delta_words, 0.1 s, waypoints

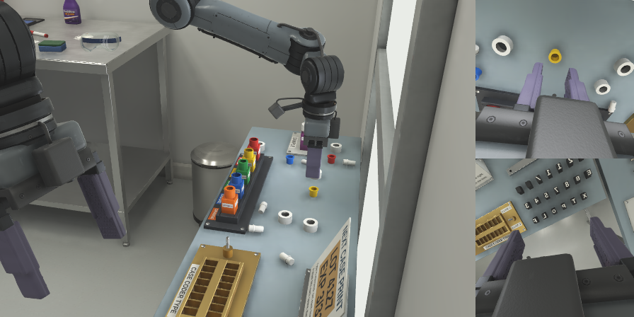R -159 313 398, 30 94 -17, -49 0 -87, 94. L 167 514 953, 0 100 0, -18 0 -98, 34. Base. Camera 586, 0 46 89, 100 -1 0

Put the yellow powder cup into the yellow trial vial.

R left 1 tipaway 0 L right 5 down 30 near 1 cw 2 B500500500
